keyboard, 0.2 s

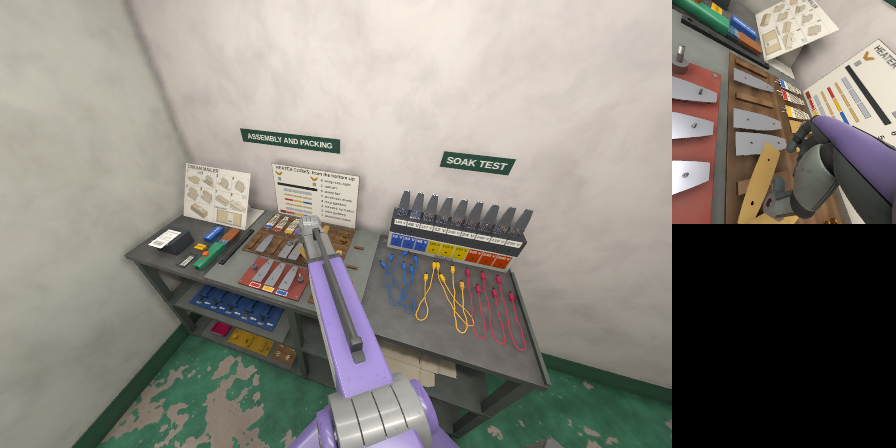R -140 725 752, 11 99 6, -51 1 86, 18, tips 16 21 106, 17 72 104, 6 36 85, -8 31 77, -18 32 70. Base. Camera 1618, 0 62 78, 100 0 0

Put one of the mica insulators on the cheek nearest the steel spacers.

> d2 f3 i1 e8 l2 thumb 0 -1 0 index 0 3 1 middle 0 0 1 ring -1 1 2
